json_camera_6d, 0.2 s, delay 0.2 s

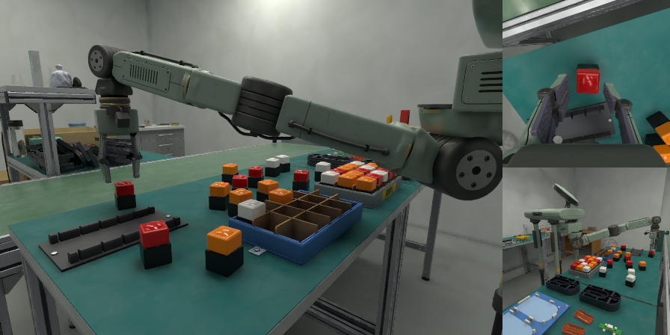R -308 11 678, -1 98 22, 83 -11 54, 52. Base. Camera 241, 0 -98 -21
{"arm": {"position": [-0.308, 0.011, 0.678], "rotation": [-0.555, -0.185, 0.811, 0.832, -0.112, 0.543], "gripper": 0.052}, "base": [0.000, 0.000, 0.000]}

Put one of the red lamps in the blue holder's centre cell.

{"arm": {"position": [-0.306, 0.021, 0.683], "rotation": [-0.534, -0.179, 0.826, 0.845, -0.108, 0.523], "gripper": 0.052}, "base": [0.000, 0.000, 0.000]}
